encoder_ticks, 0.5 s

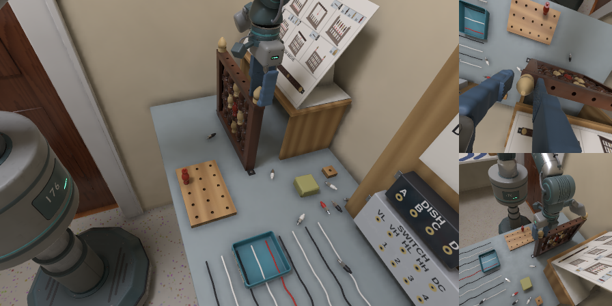R joints -13 48 63 -1 70 -4, 707 148 294, -1 -1 -100, -29 96 -1, 40. Torso joints 269. Camera 591 -421 690, 6 67 -74, 100 -6 4
1905,2590,2764,2040,2842,2001,40,269

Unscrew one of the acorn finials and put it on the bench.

1913,2621,2705,2042,2868,2692,40,269
